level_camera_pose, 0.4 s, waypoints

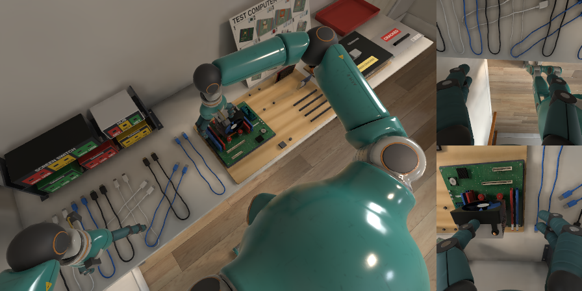R -37 636 386, 4 100 5, -82 6 -58, 100, tips 0 -60 145, 12 57 147, -12 56 147. L -290 578 -1, 0 100 0, 81 0 58, 126, tips 0 75 145, 12 -74 147, -12 -74 147. Base. Camera 795, -5 90 43, 100 5 0
R491659347504600505418506442100t500500500i500500500m500500500 L427645250500600500581500558126t500500500i500500500m500500500 B500500500

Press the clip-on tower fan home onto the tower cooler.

R491662347500600500418500443083t500511502 L427644250500600500581500558126
